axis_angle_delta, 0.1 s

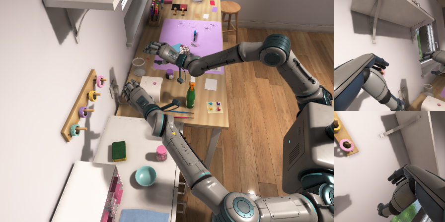R 784 -270 344, 86 -25 -45, 50 24 83, 66, tips 15 7 122, 21 88 123, 4 88 123, -12 89 120, -28 89 104. L 726 -21 361, 35 -72 -60, -79 12 -60, 93, tips 15 10 122, 21 -103 119, 4 -105 123, -13 -106 119, -28 -102 98. Camera 423 567 1027, 21 -61 -77, -95 -32 0

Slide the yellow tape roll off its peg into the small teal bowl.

right position: 0.1 0.0 -0.1; gripper: 6.7; thumb: 0.0 0.0 0.0; index: 0.0 0.0 0.0; ring: 0.0 0.0 0.0; little: 0.0 0.0 0.0
left position: 2.5 1.0 -0.5; rotation: 0.10 -0.16 0.98 5.6
